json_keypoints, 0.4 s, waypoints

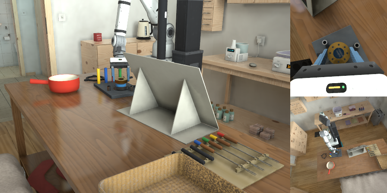R -42 419 73, -44 27 -86, 52 85 0, 69. Base. Camera -1220 1269 449, 72 -62 -31, -65 -76 1
{"arm": {"points": [11.5, 386.3, 176.1, -64.9, 380.7, 73.6, -18.5, 456.4, 73.4]}, "base": [0.0, 0.0, 0.000]}

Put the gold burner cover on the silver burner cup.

{"arm": {"points": [12.2, 386.6, 160.1, -61.7, 385.1, 57.6, -20.3, 452.7, 57.5]}}
